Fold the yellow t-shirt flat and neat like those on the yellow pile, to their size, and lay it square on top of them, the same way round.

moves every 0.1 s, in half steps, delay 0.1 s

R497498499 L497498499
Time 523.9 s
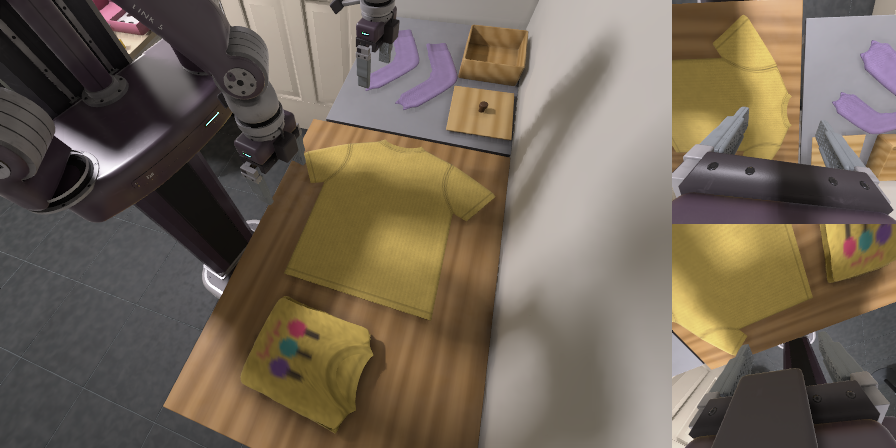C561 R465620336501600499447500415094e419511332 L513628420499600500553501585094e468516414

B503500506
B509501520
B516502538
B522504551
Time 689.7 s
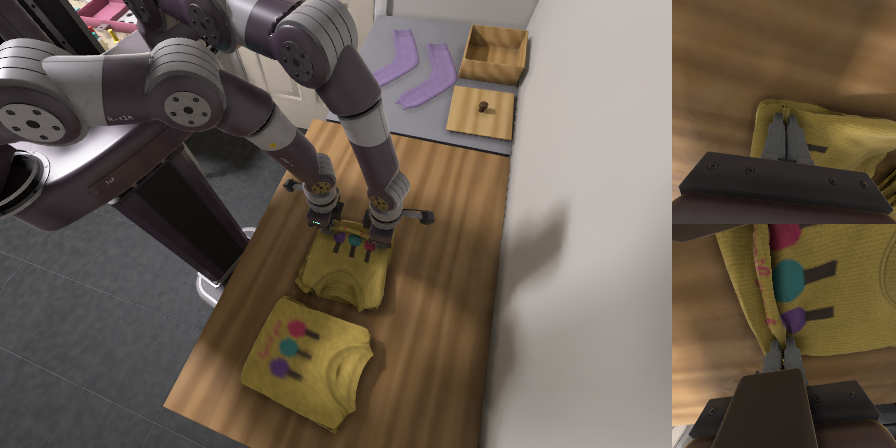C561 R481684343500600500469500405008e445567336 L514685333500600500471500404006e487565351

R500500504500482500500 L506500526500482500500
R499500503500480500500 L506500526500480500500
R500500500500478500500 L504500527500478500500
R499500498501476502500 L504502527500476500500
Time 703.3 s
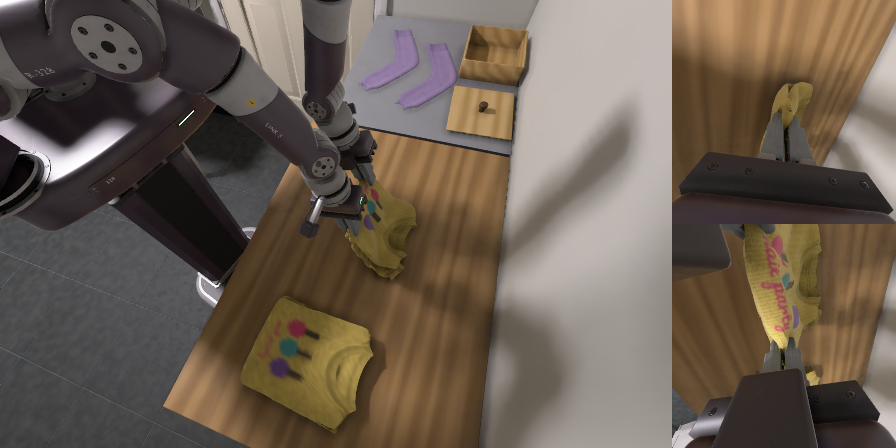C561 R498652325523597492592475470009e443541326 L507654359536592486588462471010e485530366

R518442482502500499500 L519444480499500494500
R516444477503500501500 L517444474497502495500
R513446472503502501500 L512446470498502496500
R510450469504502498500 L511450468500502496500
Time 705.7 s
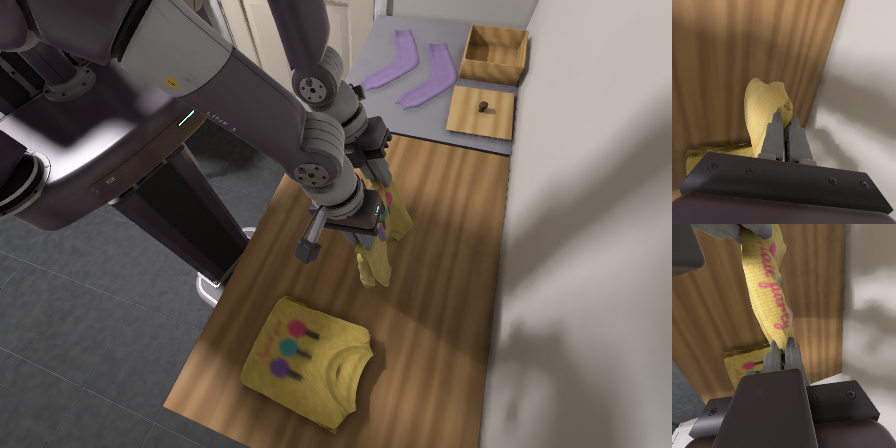C561 R502626305525597496591475467009e436523312 L512628338543589484584454470010e468510361

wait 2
R502494490 L502494490501500497500
R506490480 L506488480500500496500
R507486472501500497500 L506486471499500494500
R508486470 L507486468497500495500
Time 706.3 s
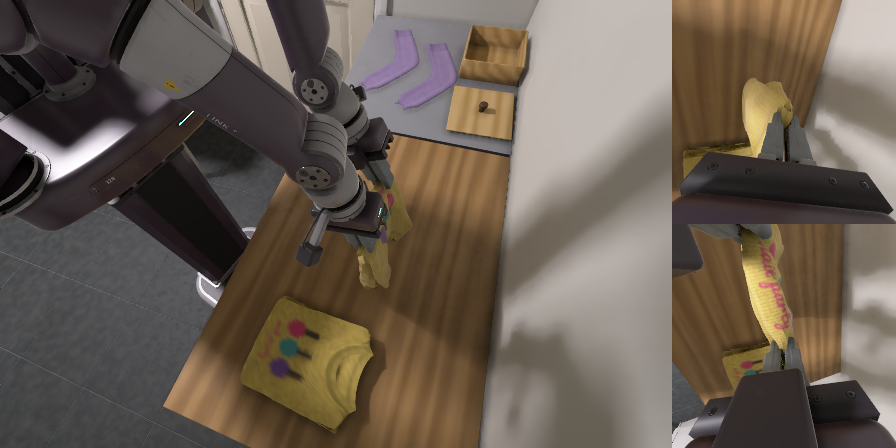C561 R503625303525597496591475467009e436524311 L513627336544588484583453470010e467510360

R510486464498500496500 L509484463497500495500
R511488462498502496500 L510484460499502494500
R509490458497502495500 L511486457498502492500
R508490456497502495500 L508490456
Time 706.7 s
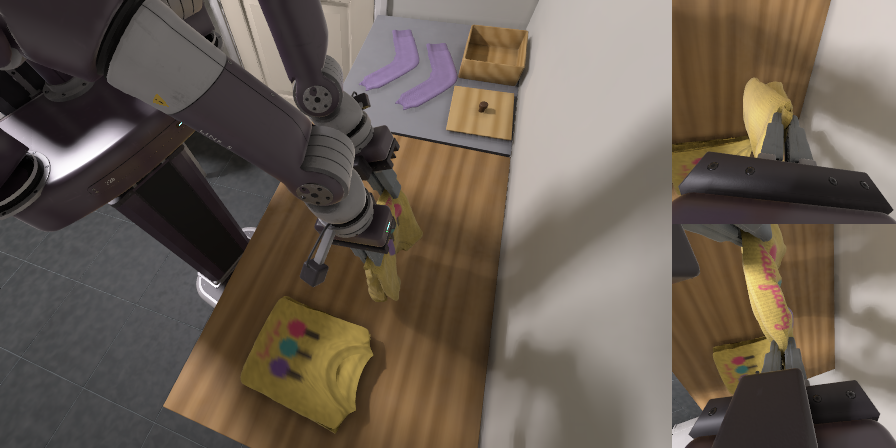C561 R506622295527596496590473466009e436524307 L516624328548586484581450470010e465510357

R508492456495500494500 L509490454497500495500
R508494456495500494500 L507494455
R507496455497502493500 L509496454499500494500
R507498455496502491500 L506498453
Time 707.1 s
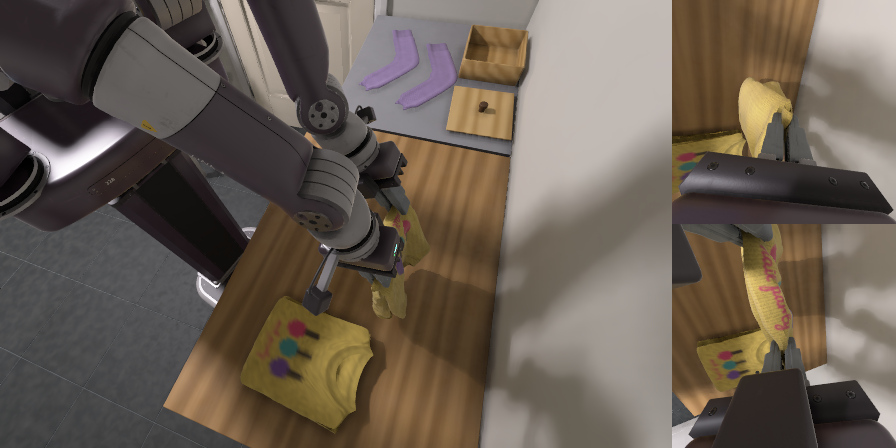C561 R508621286531595493589469467009e436525303 L518623319550585483579447470010e464512352

R505500455493502490500 L505498455498502496500
R502500457493502490500 L503498459
R501502460495502489500 L503498461498502496500
R501502464495502489500 L503500463
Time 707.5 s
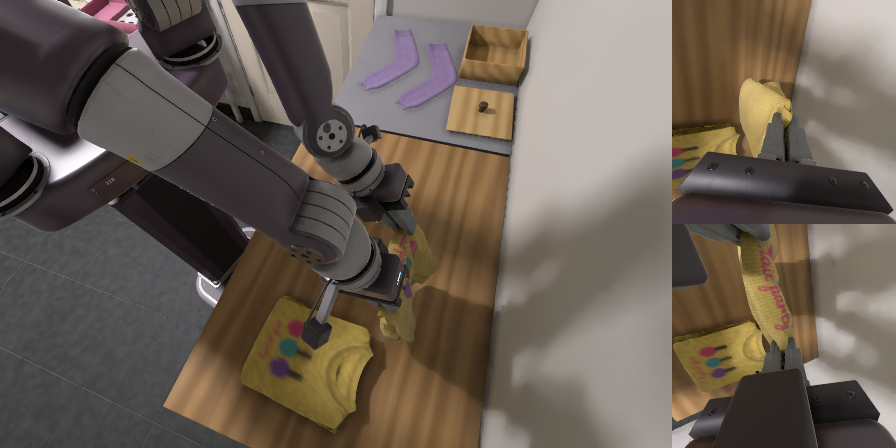C561 R510622276537592490586462467009e435526298 L520623309552583482578445470010e463516348

R501504469493502490500 L502500468
R499502474494502492500 L499500474
R498500487 L498500486
R498498496 L498498496
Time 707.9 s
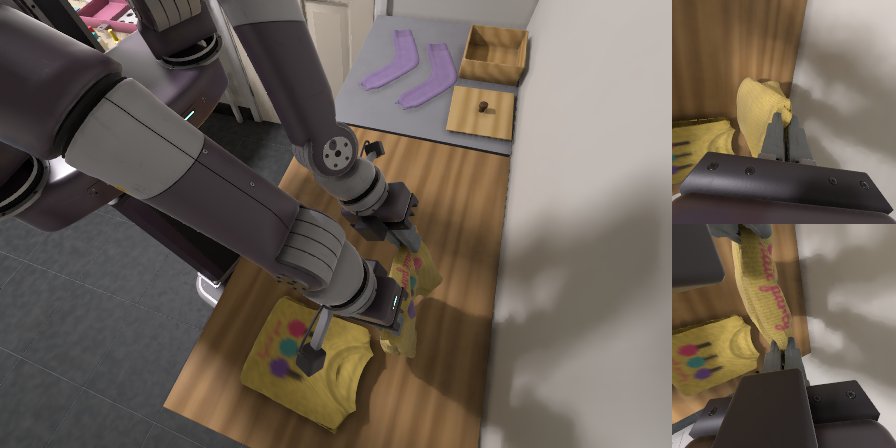C561 R510623269543589486583455467009e435527295 L521624302553583482577444469010e463519344

hold
hold
hold
hold
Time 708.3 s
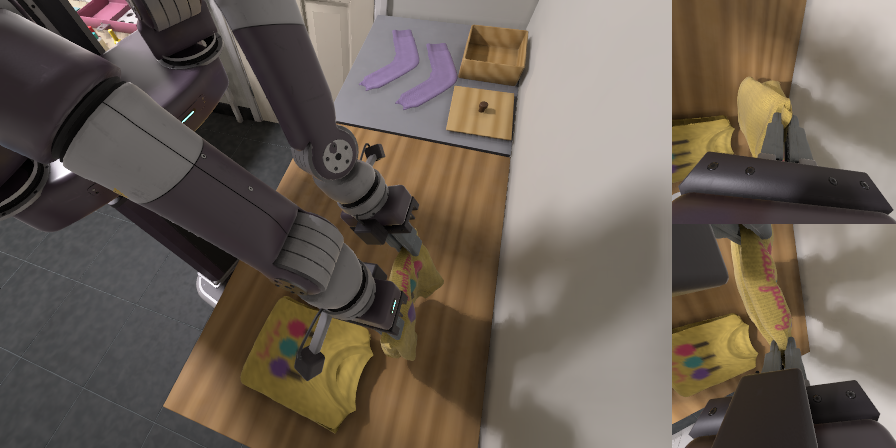C561 R510623268543589486583455467009e435527295 L521624301553583482577444469010e463519344

R499496503 L499498503
L500498504
L500498504
hold
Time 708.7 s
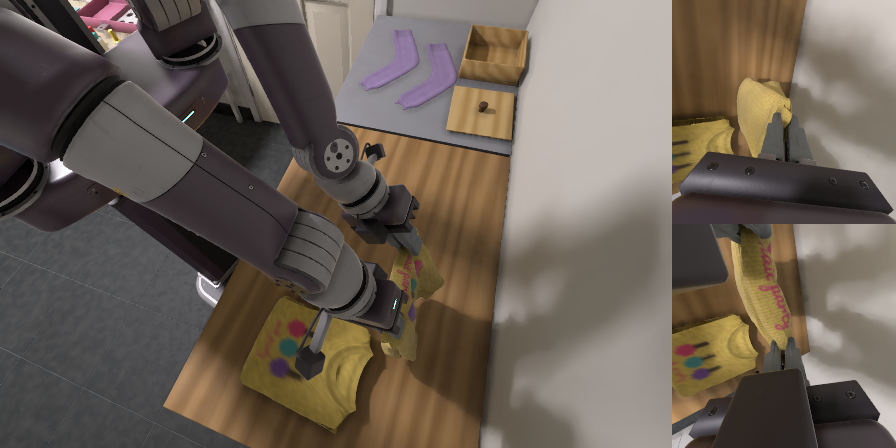C561 R510623268543589486583455467009e435527295 L521624301553583482577444469010e463519344

hold
hold
hold
hold
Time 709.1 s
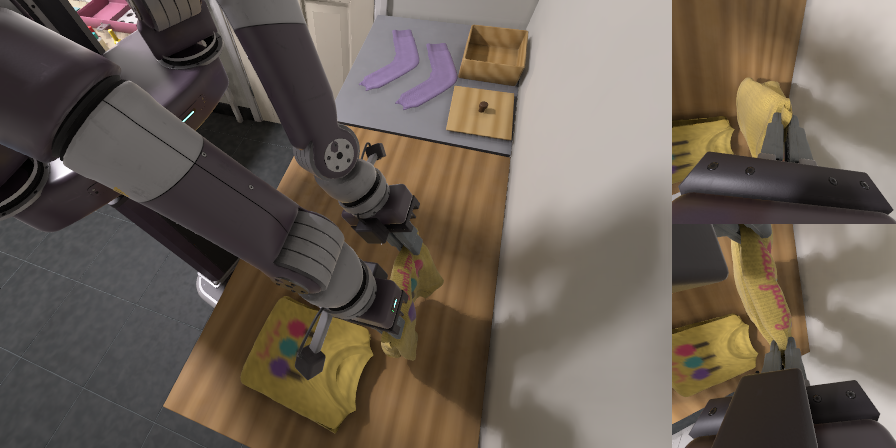C561 R510623268543589486583455467009e435527295 L521624302553583482577444469010e463519344

hold
B501496500
B502485500
B504469500
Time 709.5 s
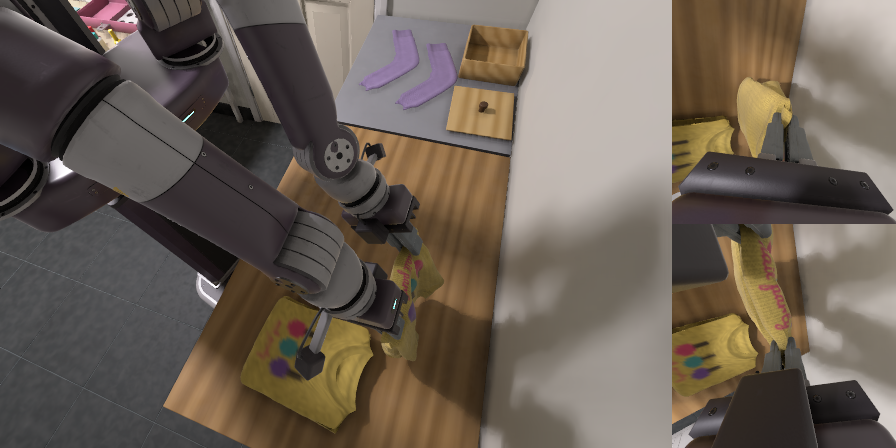C561 R510622267543589485583455468009e433527293 L521624300553583481577444470010e462519342

B506456500
B508448500
B508446499
B508449499
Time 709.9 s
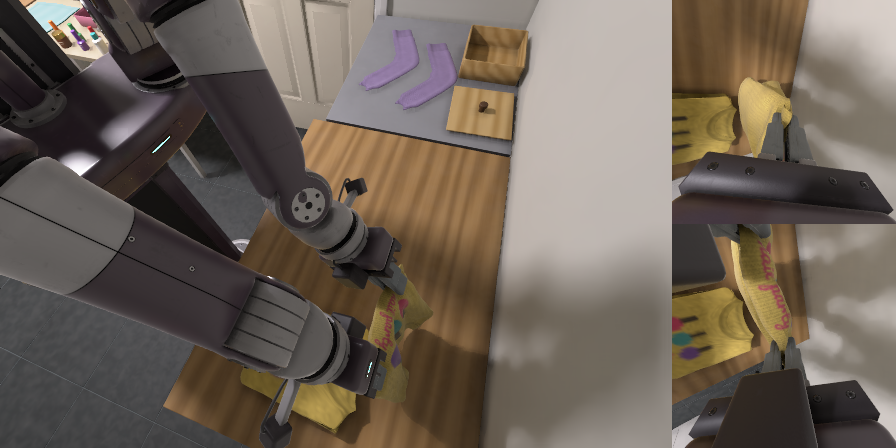C561 R499623246543589486583455467009e424527273 L510624279553583482577444469010e453519322

B506459500
B504473500
hold
hold
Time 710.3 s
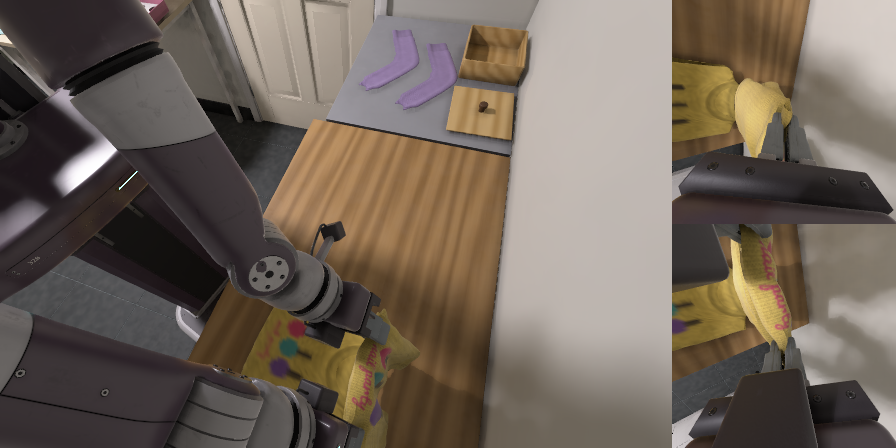C561 R494623234543589486583455467009e419527263 L505624268553583482577444469010e448519312

hold
hold
hold
hold
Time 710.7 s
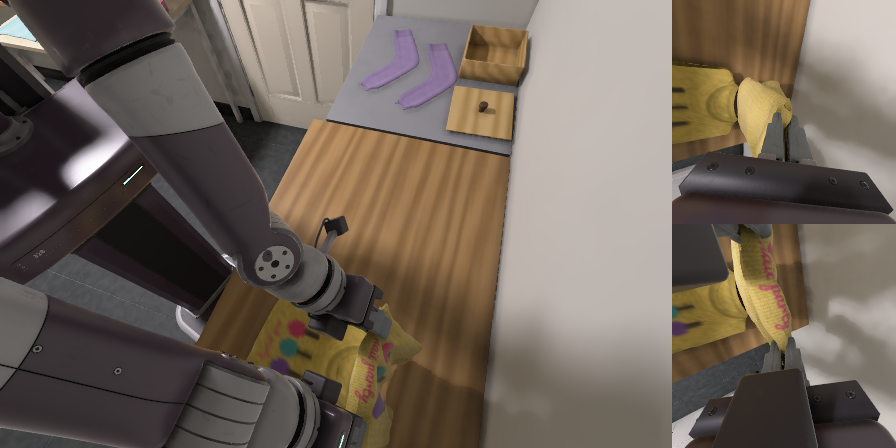C561 R495622237543589485583455467009e419527263 L506624270553583481577444469010e448519312

hold
hold
hold
hold
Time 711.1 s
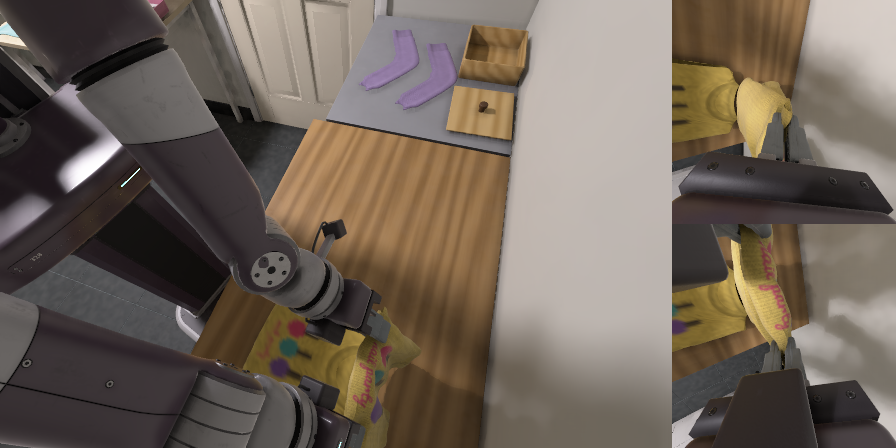C561 R495623236543589486583455467009e419527262 L505624269553583482577444469010e447519311

hold
hold
R495506503499500498500 L495506503
R494512505498500496500 L492514506
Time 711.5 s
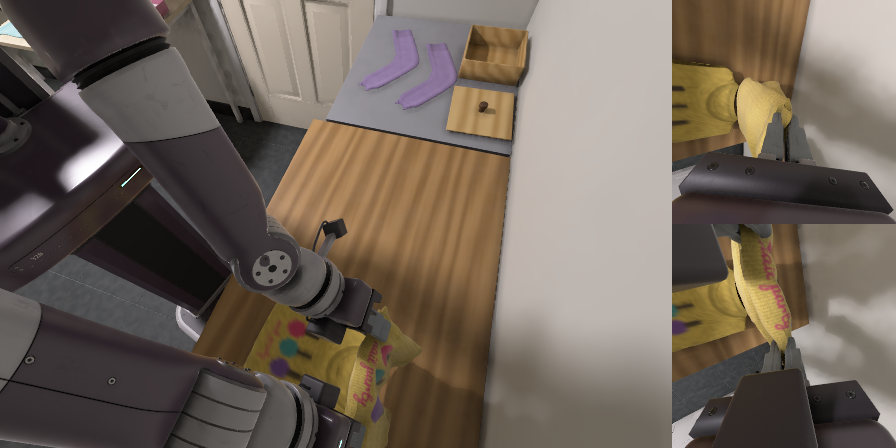C561 R494623236543589485583454467009e419527263 L505625269553583482577444469010e448520311

R491516509498500496500 L491518509
R487518510498500496500 L489516510
R485518510498500496500 L485518510
R483516510498500496500 L481518511
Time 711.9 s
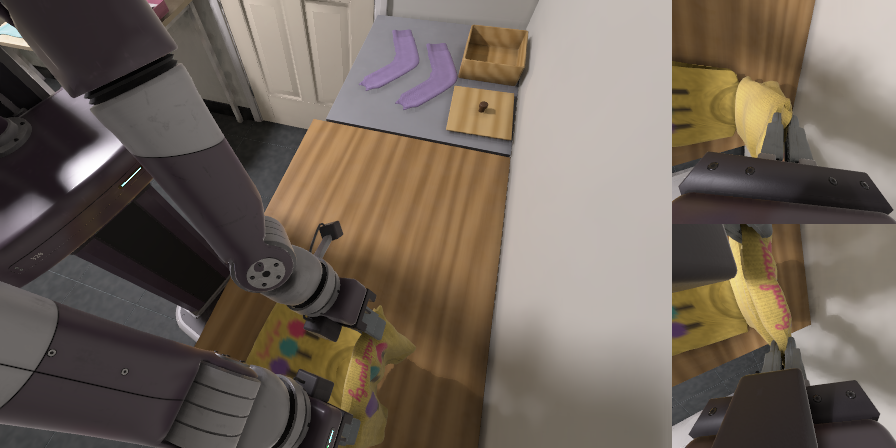C561 R493627237545588485582452468009e419528263 L504628271553583482577444469010e448521311

R477516513500500496500 L477514511
R473512513 L473512513
R470512512499500498500 L470512512
R470512512 L470514512
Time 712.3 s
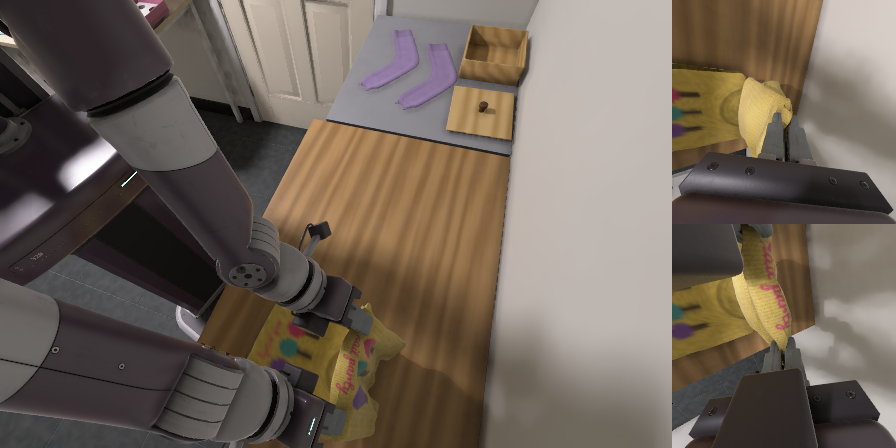C561 R488631240547587485581450468009e419527263 L499632273553583482577444469010e447522309

R472516511 L473516513
R474514510 L475514512
R476512509 L477512511501500502500
R478512510 L478510510
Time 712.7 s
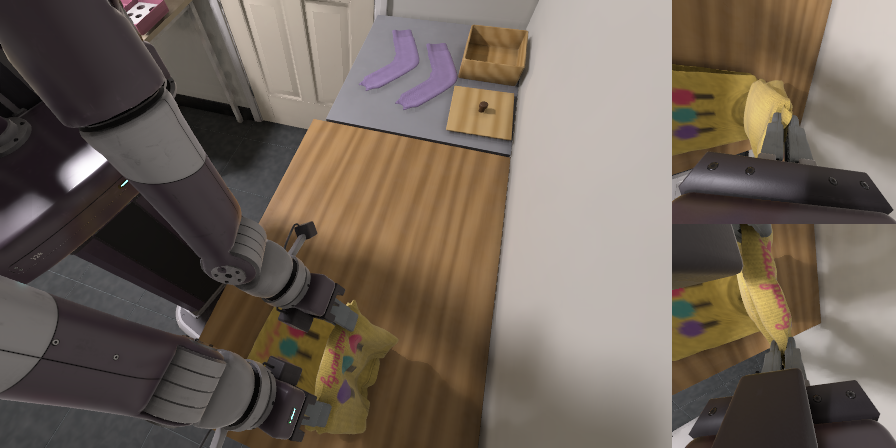C561 R483634242547587484581450468009e418527264 L493635275553583482577444469010e445523308

R480510509 L480510509499500503500
R484508508 L484510508
R491504504
hold
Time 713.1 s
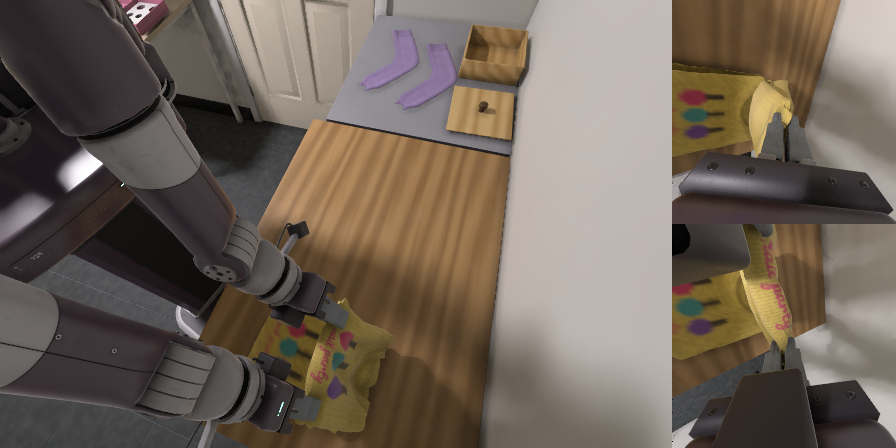C561 R479636243547587485581450468009e418527264 L490638276552584482578445470010e445524307

L498498501
hold
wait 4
R491504504 L491504504
R484510508 L484510508503500501500
